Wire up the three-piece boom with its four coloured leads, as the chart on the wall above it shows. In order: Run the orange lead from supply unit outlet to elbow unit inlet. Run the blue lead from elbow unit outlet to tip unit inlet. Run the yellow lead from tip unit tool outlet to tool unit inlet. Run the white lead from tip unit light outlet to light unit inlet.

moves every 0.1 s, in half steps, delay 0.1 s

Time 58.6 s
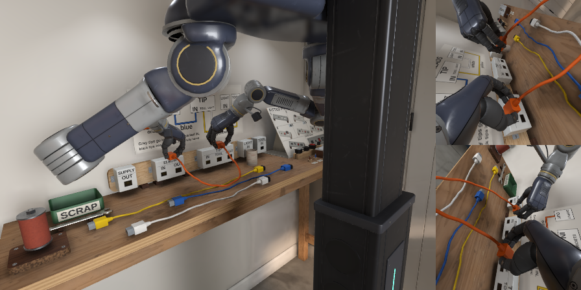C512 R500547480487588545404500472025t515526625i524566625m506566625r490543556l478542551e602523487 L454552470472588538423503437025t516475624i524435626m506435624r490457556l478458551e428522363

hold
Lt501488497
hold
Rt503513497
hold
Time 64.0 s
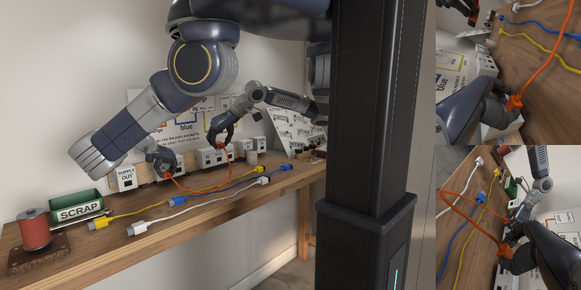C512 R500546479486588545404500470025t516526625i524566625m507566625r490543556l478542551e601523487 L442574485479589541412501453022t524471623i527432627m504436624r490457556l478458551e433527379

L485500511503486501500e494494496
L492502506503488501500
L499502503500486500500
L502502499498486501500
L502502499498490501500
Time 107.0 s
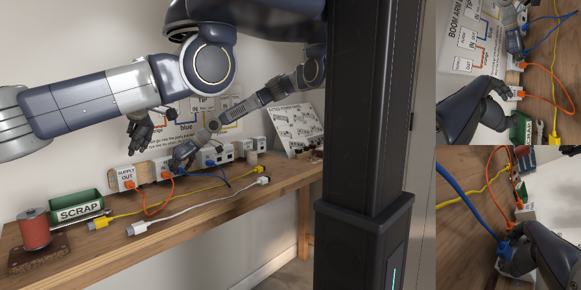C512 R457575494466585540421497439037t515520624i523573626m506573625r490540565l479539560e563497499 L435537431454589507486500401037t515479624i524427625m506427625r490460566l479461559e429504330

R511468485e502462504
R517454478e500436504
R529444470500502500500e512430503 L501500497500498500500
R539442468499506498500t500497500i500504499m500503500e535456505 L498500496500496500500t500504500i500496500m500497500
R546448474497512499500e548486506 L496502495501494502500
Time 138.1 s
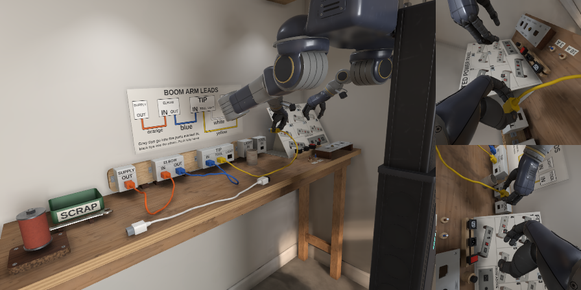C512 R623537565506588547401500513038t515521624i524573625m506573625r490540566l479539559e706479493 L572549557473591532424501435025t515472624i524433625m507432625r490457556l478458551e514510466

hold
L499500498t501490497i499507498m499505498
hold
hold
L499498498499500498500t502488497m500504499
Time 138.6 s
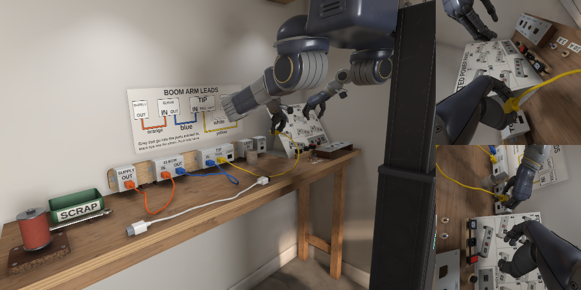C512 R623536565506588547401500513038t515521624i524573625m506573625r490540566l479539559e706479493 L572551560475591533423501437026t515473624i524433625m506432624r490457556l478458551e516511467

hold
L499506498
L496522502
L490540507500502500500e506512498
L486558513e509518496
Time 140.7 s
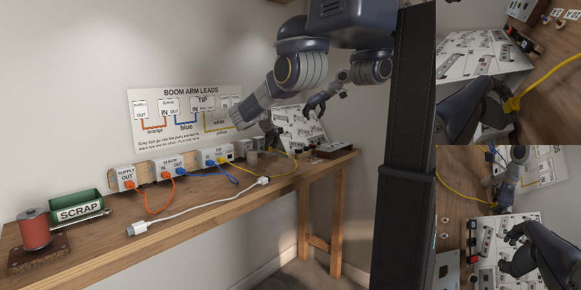C512 R623536565506588547401500513038t515521624i524573625m506573625r490540566l479539559e706479493 L565575567477592533422503438026t515472624i524432626m507431625r490457556l478458551e522519466

L498500501505498502500
L497500503510498502500
L496500502
L496498500
L494496502
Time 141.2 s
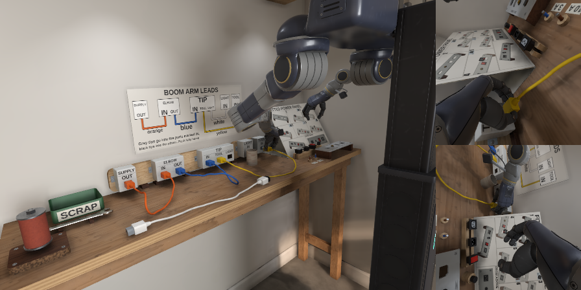C512 R623536565506588547401500513038t515521624i524573625m506573625r490540566l479539559e706479493 L564575568476590536422504437026t515472624i524432626m507431625r490457556l478458551e522520466

L495496504500502500500
L493498505
L493498505502502499500
L494498502
Li499508498m499505498
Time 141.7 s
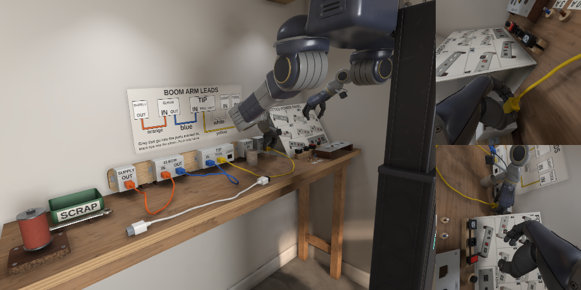C512 R623536565506588547401500513038t515521624i524573625m506573625r490540566l479539559e706479493 L563575570477590537421505439026t516472624i524432626m507431625r490457556l478458551e523520466

Lt500487497i499509498m499506498
Lt500485496i499510497m499507497
Lt501480494i498512496m500509496
L497498499501500502500t502467487i497519494m500515494l500500501
L496498500t504459481i497522492m499519492
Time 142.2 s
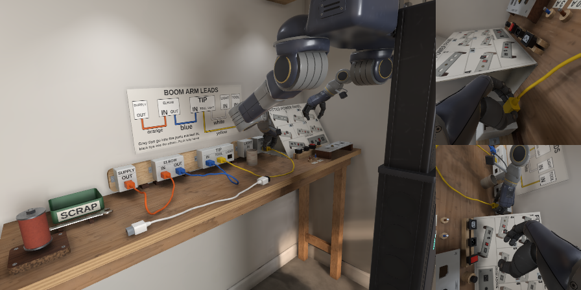C512 R623536565506588547401500513038t515521624i524573625m506573625r490540566l479539559e706479493 L562575570477590537421505439025t516472624i524433625m506432624r490457556l478458551e523520466

L492498501500504500500t504459480i497523492
L487498505502506499500t504459480i497523491m499519492
L480498509503506501500i497524491l500500499
L475498513503506501500
L475498513503506501500
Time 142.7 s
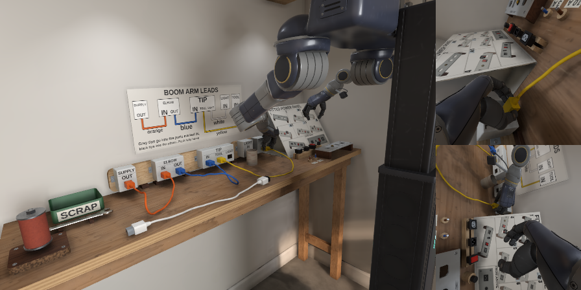C512 R623536565506588547401500513038t515521624i524573625m506573625r490540566l479539559e706479493 L561575571478590538419505442023t517471624i523433625m506432625r490457556l478458551e523520467

L471500514503506503500
R497500499 L466500517503508503500t500460481
L464500517503506503500t501460480i496524492
L464502517503498503500
L465500515
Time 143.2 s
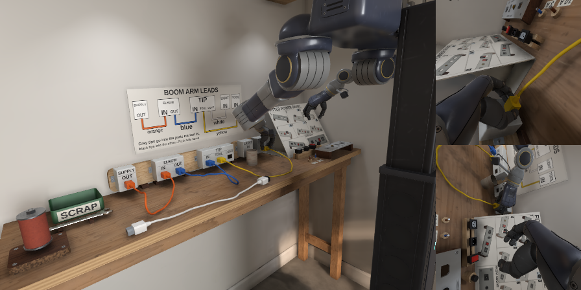C512 R624536565506588547401500513038t515521624i524573625m506573625r490540566l479539559e706479493 L560575573481590540414504449023t520470624i525431626m507432625r490457556l478458551e526519468

L464502513503498503500
L465502515503502503500
L468502516503496501500
L471500514503488501500
L479500511503486501500
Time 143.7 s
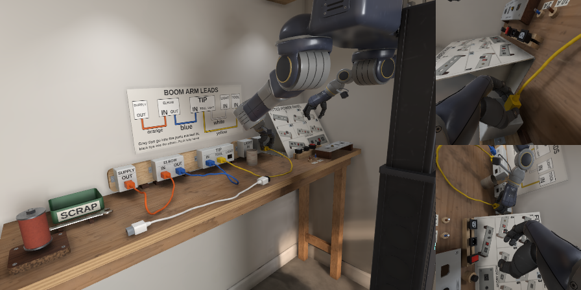C512 R624536564506588547401500513038t515521624i524573625m506573625r490540566l479539559e706479493 L559575573482590540413504451023t522468623i525430626m507431625r490457556l478458551e526519468

L488500507503486501500e492492501
L494500502500486500500
L500500500500486500500
L499500498500490500500
L497498499502494499500t503460479i497524491
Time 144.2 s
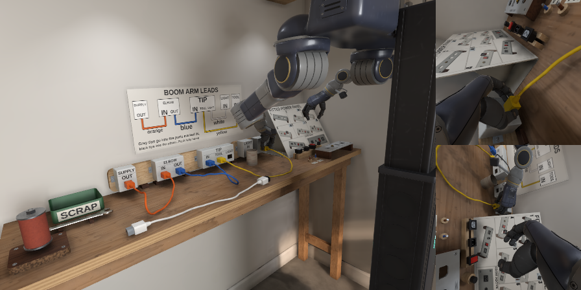C512 R622536565506588547401500513038t515521624i524573625m506573625r490540566l479539559e705479493 L560575573478590538419504442023t519469624i524431626m507431625r490457556l478458551e524518468

hold
hold
L502498499500494500500
L506498500499490498500
hold
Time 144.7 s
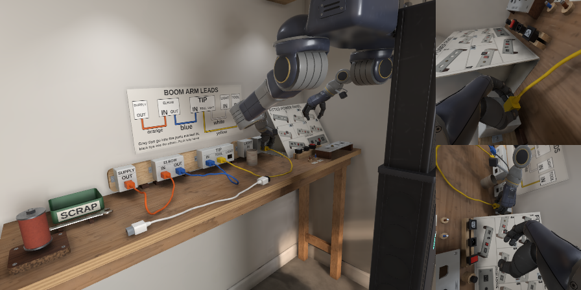C512 R623536565506588547401500513038t515521624i524573625m506573625r490540566l479539559e706479493 L560575573477590537421505439023t518470624i525432626m507432625r490457556l478458551e524518468

L502498499t504468486i497517495m499515494
L502498499501500502500t501488497i499506499m500505499
Lt500501500i500499500m500499500
L502498499500500500500t500501500i500497500m500498500
Lt500502499i500496500m500496500
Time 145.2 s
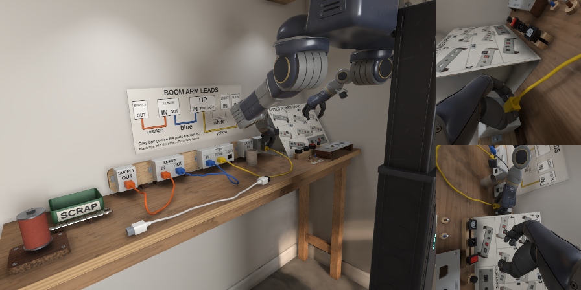C512 R623536565506588547401500513038t515521624i524573625m506573625r490540566l479539559e706479493 L560575573476590537422504438026t517473624i524432626m507432625r490457556l478458551e524518468

Lt500502499i500495500m500495500
Lt499506500r500502503l501502504
Lt498506500m499499500r500501503l500501503
Lt498504501i499500500r500502507l501502506
Lt498500500r500500504
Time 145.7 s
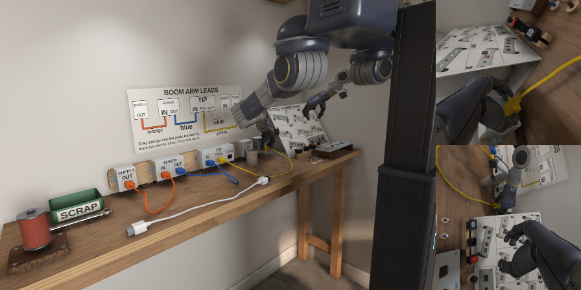C512 R623537565506588547401500513038t515521624i524573625m506573625r490540566l479539559e706479493 L561575573476590537422505438039t516480624i524426626m507427625r490458559l478460554e524518468

Lr500500504l501500502
Lr500500502l500500502
Lr500500502
hold
L501492493r500500502l500500502
L502482490r500501501
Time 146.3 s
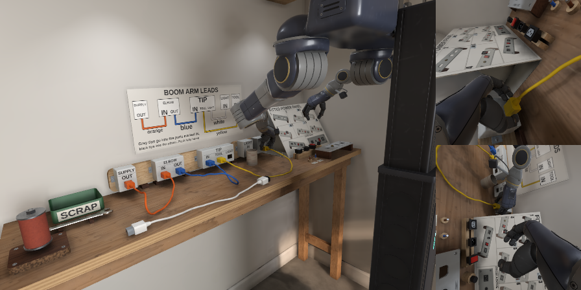C512 R623537565506588547401500513038t515521624i524573625m506573625r490540566l479539559e706479493 L561575573476590536422504438038t515480624i524427626m506427625r490459564l478461558e524518468

L508466483l501500501
L516454476r500501501
R498498494 L516444465500498500500
R494498492 L517442458
L512462471e486500493
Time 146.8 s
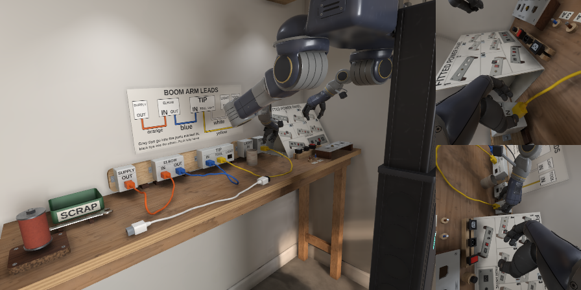C512 R622537565506588547401500513038t515521624i524573625m506573625r490540566l479539559e706479493 L564563567476590537422505437038t515479624i524427626m506427625r490460566l479461559e518516466

Le511524495
L501498497e524538494
Le527538493
Le527534493
Le530532494
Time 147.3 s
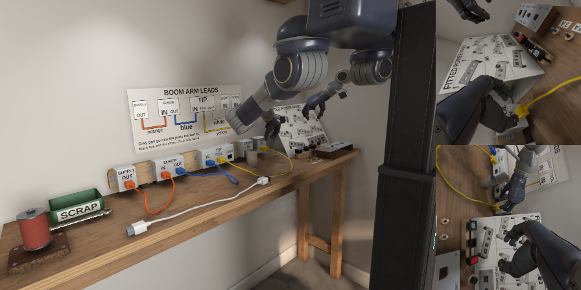C512 R622537565506588547401500513038t515521624i524573625m506573625r490540566l479539559e706479493 L565560565476590536422505437038t515479624i524427626m506427625r490460566l479461559e521524463

L498498496e533532495
R498500494500502500500t500497500i500503500m500503500 L498498494500498500500t500503500i500497499m500497500e530530494
R490500487500504500500 L492486471500494500500e507530482
R479500476500506500500 L482470442501490502500i500497500
R468502466500508500500 L464472424501484502500
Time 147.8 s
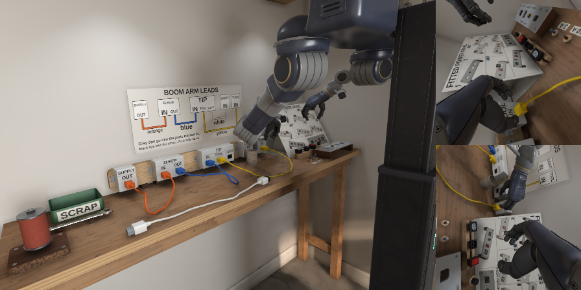C512 R620537562508588546401500516043t515518624i524576625m506576625r490540566l479539559e705477494 L563557559474590535425504434043t515482624i524424625m506424625r490460566l479461559e524533458

R461504458502510499500 L448484418498480501500
R456506453500510500500 L439494417498478501500
R456506453500512500500 L437496418498476501500
R457506455500512500500 L437496418498476501500
R457504455500512500500 L437496418498476501500
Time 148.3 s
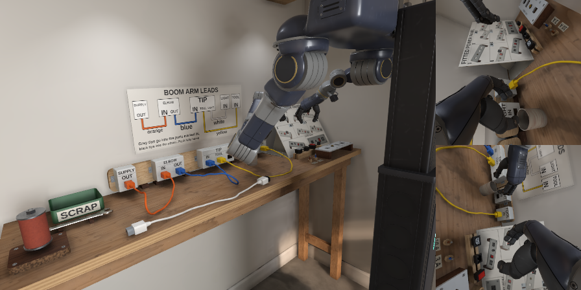C512 R608539551513588545403501526043t515518624i524576625m506576625r490540566l479539559e702479502 L546555536467590529441504420043t515482624i524424625m506424625r490460566l479461559e519545440

R456504453500512500500 L437496418498476501500
R456504453501512502500 L436496416496478502500
R456504453501512502500 L436498416496478502500
R456506453500512500500e433528583 L436498416499476503500e515524437
R456506453499512498500e417522585 L435496419499476503500e520522439
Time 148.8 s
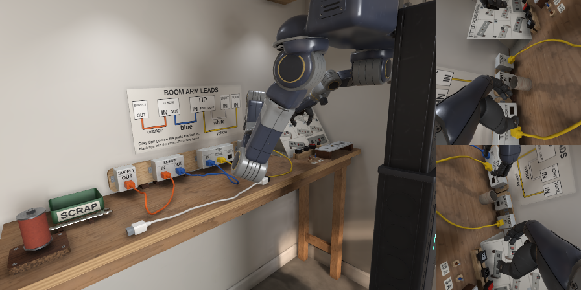C512 R598540540516588544406500535043t515518624i524576625m506576625r490540566l479539559e694488516 L530554516462590521458503409043t515482624i524424625m506424625r490460566l479461559e521552425

R456506453499512498500e402526582 L435496419498478501500
R456506453500512500500e392528574 L436498416498478501500
R456506453500512500500e382526565 L436496416498476501500
R456506453500512500500e375528553 L435496419498476501500
R457506455502512499500e369526540 L435496419496478502500
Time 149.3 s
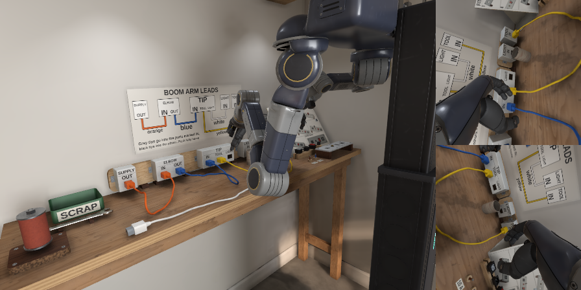C512 R584542526522588541412500547043t515518624i524576625m506576625r490540566l479539559e659497540 L510553491457590511481503402043t515482624i524424625m506424625r490460566l479461559e534560407

R457506455501512497500e371524528 L435496419496478502500
R456506453499512498500e372510515 L435496419498476501500
R456506453500512500500e375486507 L437496418498476501500
R457506455500512500500e382472498 L437496418499478503500
R457504455500512500500e389468488 L437496418499478503500
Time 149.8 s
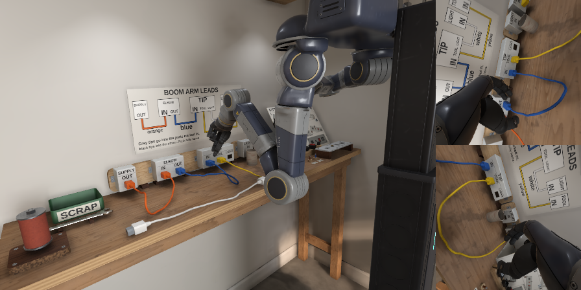C512 R574544515526588539417500556043t515518624i524576625m506576625r490540566l479539559e631499544 L493552471455590501501501400043t515482624i524424625m506424625r490460566l479461559e543561403

R458504453500512500500e395464482 L435494419498476501500
R458506453500510500500e402460474 L436496421498476501500
R457506455500510500500e409460465 L436496421498476501500
R458506457500512500500e416466461 L436494421498478501500
R460506456500512500500e426464458 L438494420499478503500
